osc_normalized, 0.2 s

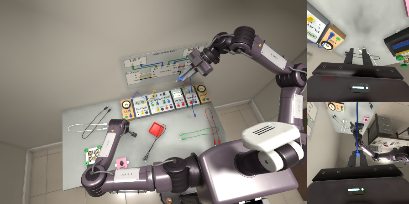R 458 95 1422, -18 72 -67, -95 -30 -7, 11. L 441 460 961, 32 21 -92, -71 70 -9, 27. Base. Camera 41 316 2067, 44 -9 -89, -19 -98 0

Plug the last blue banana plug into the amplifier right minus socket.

[0.001, 0.009, -0.001, 0.000, 0.000, 0.000, 1.00, 0.002, 0.004, -0.003, 0.000, 0.000, 0.000, 0.51, -0.001, -0.010, 0.001]
